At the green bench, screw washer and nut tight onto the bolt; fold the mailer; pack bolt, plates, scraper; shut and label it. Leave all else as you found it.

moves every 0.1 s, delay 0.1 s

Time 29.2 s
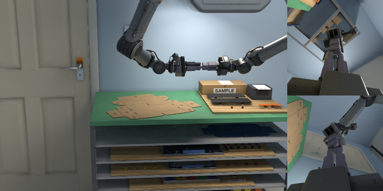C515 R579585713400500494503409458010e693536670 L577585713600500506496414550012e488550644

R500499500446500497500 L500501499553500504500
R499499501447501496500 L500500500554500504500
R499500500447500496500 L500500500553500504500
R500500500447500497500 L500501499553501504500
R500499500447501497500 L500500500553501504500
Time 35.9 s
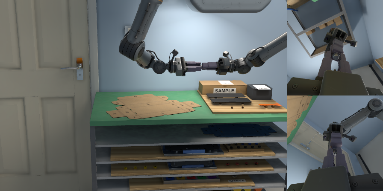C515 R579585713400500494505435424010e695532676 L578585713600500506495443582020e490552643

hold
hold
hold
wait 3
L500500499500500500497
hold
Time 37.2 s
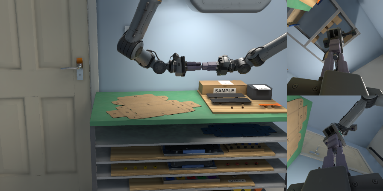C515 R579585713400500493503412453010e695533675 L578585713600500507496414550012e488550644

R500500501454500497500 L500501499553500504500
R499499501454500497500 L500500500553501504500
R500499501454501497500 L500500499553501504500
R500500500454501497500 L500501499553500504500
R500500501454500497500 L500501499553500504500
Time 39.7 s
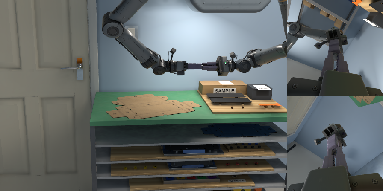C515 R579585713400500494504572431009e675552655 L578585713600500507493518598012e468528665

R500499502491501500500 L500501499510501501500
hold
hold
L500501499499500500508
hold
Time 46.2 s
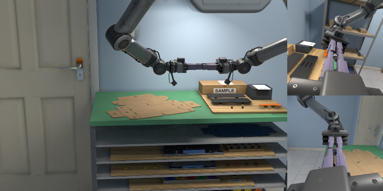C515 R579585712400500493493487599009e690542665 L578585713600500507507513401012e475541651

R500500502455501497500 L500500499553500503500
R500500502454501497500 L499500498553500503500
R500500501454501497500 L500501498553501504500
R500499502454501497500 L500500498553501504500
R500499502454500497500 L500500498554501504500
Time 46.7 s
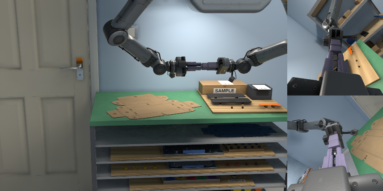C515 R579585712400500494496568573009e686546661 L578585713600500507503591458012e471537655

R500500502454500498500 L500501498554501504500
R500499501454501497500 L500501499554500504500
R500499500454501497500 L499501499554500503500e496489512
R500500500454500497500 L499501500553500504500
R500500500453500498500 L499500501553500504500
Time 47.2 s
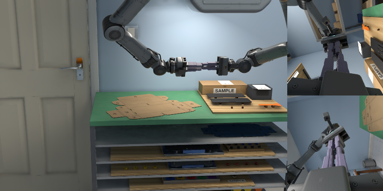C515 R579585713400500494500600495009e680549657 L578585712600500506497584554012e469532661

R500500500453500497500 L500499500554501503500
R500501500454500497500 L500499499553501503500
R500501501457500497500 L501499500550500503500
R500501501473500498500 L501499499531500502500
R501501501490500499500 L501499498511501500500
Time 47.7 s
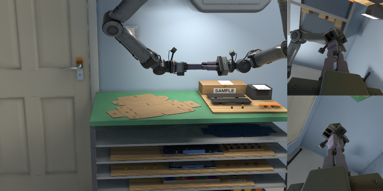C515 R579585713400499494504564423009e674552655 L578585713600500507493505600012e468527666

hold
hold
L500500499499500500528
hold
hold
hold
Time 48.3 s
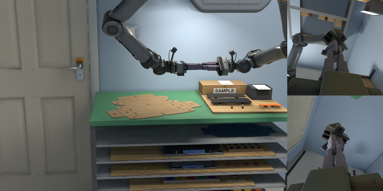C515 R579585713400499493505560420009e673553655 L578585713600500507493501600012e468527667

hold
hold
L499499500
L493499499
R501500500503500500500 L485500499499500500500
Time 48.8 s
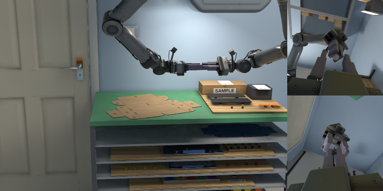C515 R579585713400499494504561421009e673553655 L578585713600500507493501600040e468527667

R506500500516500501500 L481501500492495499500
R513500501529500502500 L481500502484489498500
R517500501534500502500 L482500502476484495500
R517501501535501501500 L481500504471481492500
R517504500535504498500 L480500503469480490500
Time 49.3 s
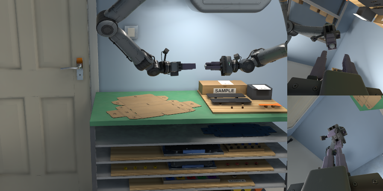C515 R585585714400500494503589454009e678550656 L568585714597500525476530592040e462527657

R517508499535508493500 L480501503470479489500
R517514498534513485500e527493458 L479507500468477491500
R518519497533518479500 L479514497466477494500
R520521497530519474500 L479517494464475494500
R521521497527517471500 L479519493464473493500
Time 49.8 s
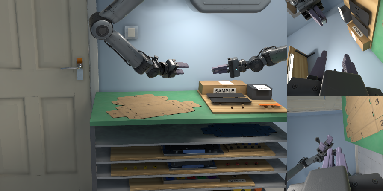C515 R595592712405523522526595514009e691546639 L556589714579513560455579542040e457528638

R522521497523514469500 L478519492465471491500
R522521496519512467500 L477519492466470489500
R523521494514509466500 L477520491467467487500e502502485
R523521493509507465500 L477519490469464485500
R524521493505504466500 L478519489471462484500
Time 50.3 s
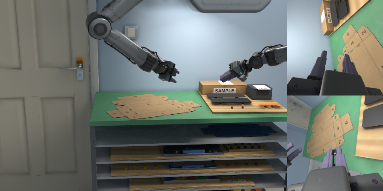C515 R607603710439558554579552532009e695541616 L543599709544547577475588460040e456527626

R523521491500502467500 L477519489472461483500
R523520490496500469500 L478519489474459482500
R522519489492500472500 L478518488476457482500
R522519488486508480500 L478518486478455481500
R521518488482518489500 L480518486480455481500
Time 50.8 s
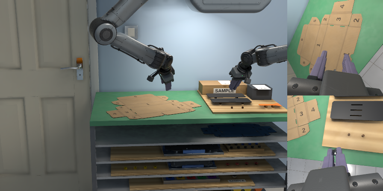C515 R620614704482585550596503529009e689543612 L531610702508575565549554431040e461532619

R519514491485518495500 L487518486481460483500
R518509495490513498500 L495517487482465484500
R518505498494507499500 L499514489485468485500
R517502500498502500500 L499510490489469486500
R517501500 L500506494494470487500
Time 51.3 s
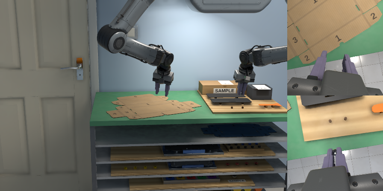C515 R630619701498594533600500506009e680547609 L526619695497592538596513474040e471539609

R516500501 L500502498498472489500
R509499501 L500500501500483494500
L500499501500494498500
hold
L500500500
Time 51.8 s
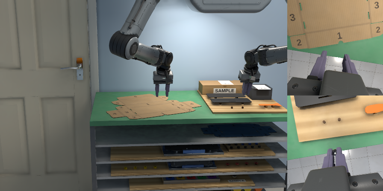C515 R635619701498594534600500506009e678546605 L526619694498594534600500507040e483544600

B501501501
B507505509
B517512524
B529520541
R498500503 B538527554
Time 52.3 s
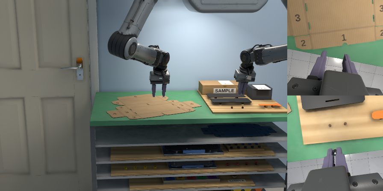C515 R628619708496594534599500511009e676546611 L519620696496594534599500512040e482544600

B543531562
B545533566
B544532564
B539528556
B530521543
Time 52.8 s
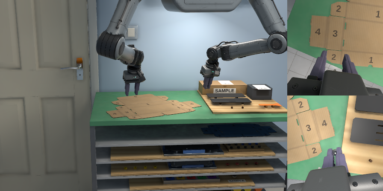C515 R586619738488594532594500534009e657546654 L483619700488594532594500534040e471544597

B520513528
B508505511
hold
hold
hold
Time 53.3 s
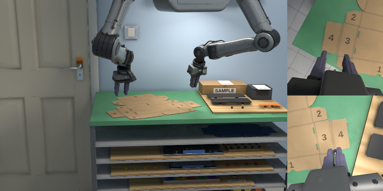C515 R573620744486594531591500540009e647546669 L473620699487594531591500541040e466544596

hold
hold
hold
R496509518497500498500 L496509518496500497500
R492517536493500497500 L492519536491501494500
R490519547492501497500 L491521546490501493500
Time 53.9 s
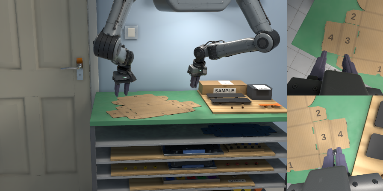C515 R573621746487595529591500541009e644548670 L473621701488595528591499541040e470547599

R490520542492500496500 L492521542490501493500
R490520539492500496500 L493522539490501492500
R491518542492501496500 L493520541490501492500
R491519543492500497500 L494520538491501494500
R490519542493500497500 L494522531493501495500
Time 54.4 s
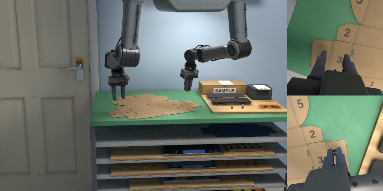C515 R568632770494599514592500540009e617559688 L468633725503599510592493540040e485559636

R491519539492500496500 L494524521496500497500
R492519537493500496500 L496523514
R494520527495500498500 L497515506
R498521513497501499500
R501518503499500499500
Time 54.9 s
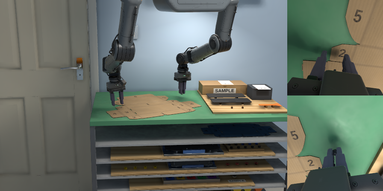C515 R563643791499600501592500540009e601554717 L466644737508600503592492539040e480557655

R501512501
hold
R500501500
R501501499
hold
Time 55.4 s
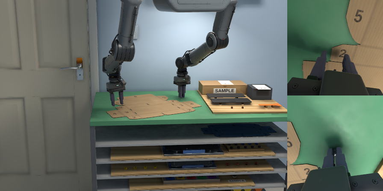C515 R563648792500600500592500540009e599552721 L466644736507600503592492539040e480557654

hold
hold
L501500500
L502500500
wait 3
R500501500500500500531
hold
hold
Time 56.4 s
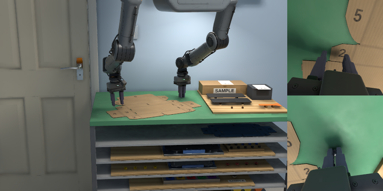C515 R563648792500600500592500540009e599552721 L467644736507600503592492539040e480557654

hold
hold
hold
hold
hold
R499494499
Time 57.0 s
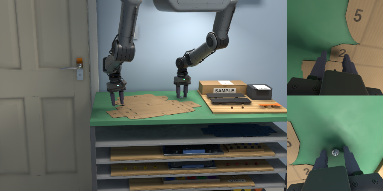C515 R563649792500600500592500540040e599552721 L467644736507600503592492539040e480557654

R498484498
R496483492500500501500
R491491483499501502500
R487499475498500503500
R484502473498500503500
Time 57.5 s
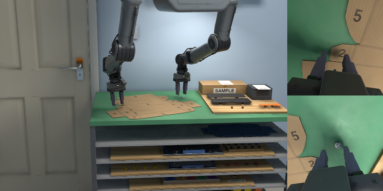C515 R561643788499600500592502539040e601555715 L467644736507600503592492539040e480557654

R485503473499500503500
R484504472499500503500
R488503478499500502500
R494501490
L500500501
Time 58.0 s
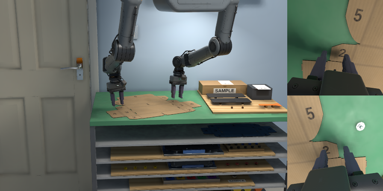C515 R553644774493600497592507540040e600558704 L466645736507600503592492539040e480557654

hold
hold
R499505499 L501505500
R499510498 L503510500
R499512498 L503511500
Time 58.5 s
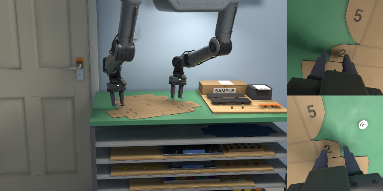C515 R552645773493600497592508540040e600557704 L467645736507600503592492539040e480557654

R498511497 L503510500
R494506497 L506506502
R492502496 L508502503
R493501497 L507501503
R496500498 L504500501
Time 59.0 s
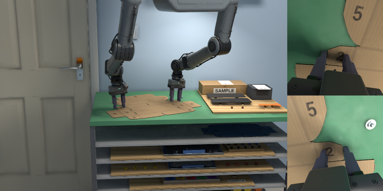C515 R550649772494600497592507540041e599557705 L469649737507600503591492540040e479556656

R496495498 L504495501
R496488498 L505488502
R493483497 L507484503
R493484497499500502500 L507484503
R501494501498500506500 L499494500502500495500
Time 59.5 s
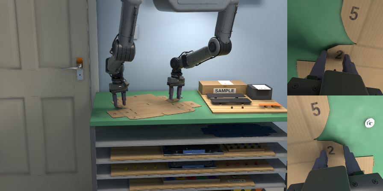C515 R550645772494600497592506539041e599558703 L470645737506600503591493540041e481557655

R510506504496500509500 L491506496504500491500
R509513503495500510500 L491512496505500490500
R501512501496500510500 L498512499505500490500
R495507498497500507500 L505507503503500493500
R492501496498500504500 L509501504501500496500
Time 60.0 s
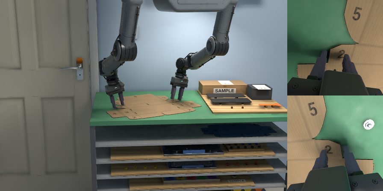C515 R551647773480597491590522539040e596557704 L468647736520597509589478539040e482557656

R493492497499500502500 L509492504501500497500
R490484496499500502500 L510484504
R485480493 L515480506
R480479490 L521480508
R476483488 L525483510
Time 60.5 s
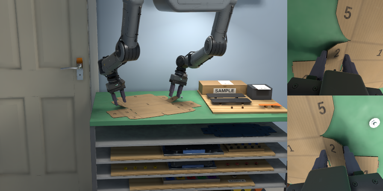C515 R549643772476596489589526538041e593557701 L470643738524597510588474539041e485557656

R475487489501500499500 L526487511500500500500
R473495489502500496500 L527495512498500504500
R472504488503500493500 L528504512497500508500
R473513488504500491500 L526513511496500509500
R477519490505500490500 L523519509496500510500
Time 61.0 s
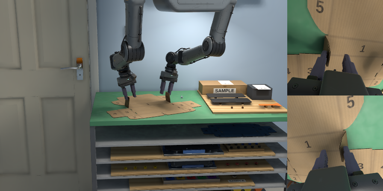C515 R533637765481598492590521539040e590557698 L486637744518598508590480539040e490557657

R484523493503500492500 L516524507497500508500
R491522495502500496500 L511523505498500504500
R500501499 L500501500
R511479504 L490478495
R521475509 L479474490
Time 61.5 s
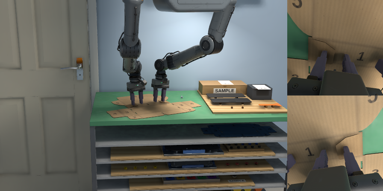C515 R526645762493600497592508540040e589556705 L493645748507600503592492540040e487555663

R527480512 L473479488
R527480512 L473481488
R524480509 L477480488
R529484502 L478484480
R538490495 L478490469
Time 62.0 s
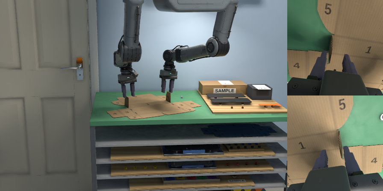C515 R539633767492600497591508540040e596558699 L481633742507600503591492540040e488557654

R545501490 L477501460
R547511490 L476511459
R546519491 L475519460
R545524490 L476524460e489500473
R545526490 L477526460
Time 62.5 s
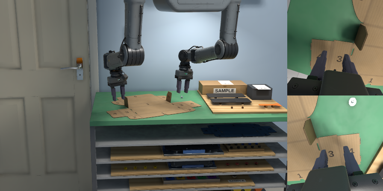C515 R562635763492600497591508540040e605559686 L468635722507600503591492540040e489559639

R541524491e520499493 L479524463
R525514495 L487514478
R509504499 L496504494
hold
L500500500
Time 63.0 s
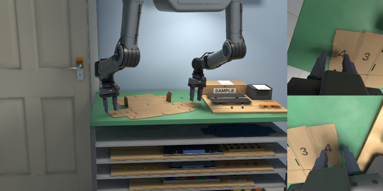C515 R579645759492600497591508540040e612559683 L459645707507600503591492540040e485559630

hold
L500500500
R499503501 L501503501
R497510501 L503509502
R496512501 L505512503
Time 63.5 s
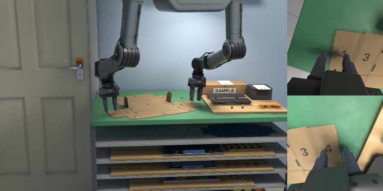C515 R579645759493600497591508540040e612559683 L459645707507600503591492540040e484559630

R495510500500499500500 L507510503
R494507498 L507507503
R493503497 L507503503500499500500
R493501497 L506501503
hold
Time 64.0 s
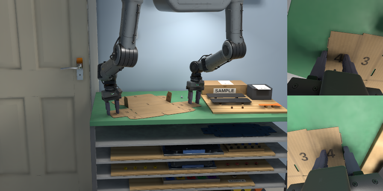C515 R576649759493600497591507540041e613559686 L462649709507600503591493540040e483559631

R495498498 L504498501
R495492498 L504493501
R494487498 L505487502
R493485497 L507485503
R491485495 L509484504
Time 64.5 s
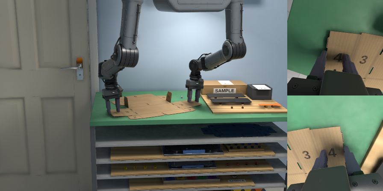C515 R576646759494600497591507540041e613559684 L463646709506600503591493541041e484559630

R490485494 L511484505
R488485494 L513485505
R486486493 L515487506
R484488492 L517489507
R482491492 L518490508
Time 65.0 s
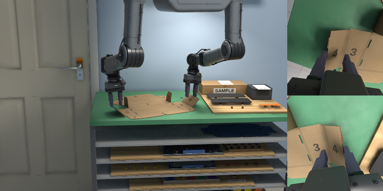C515 R572638757494600497591507540041e610559680 L467638711506600503591493541041e490559629

R490499495 L511498504
R505511502 L496511498
R515520506 L485521493
R517524507 L483524492
R515515505 L486515492
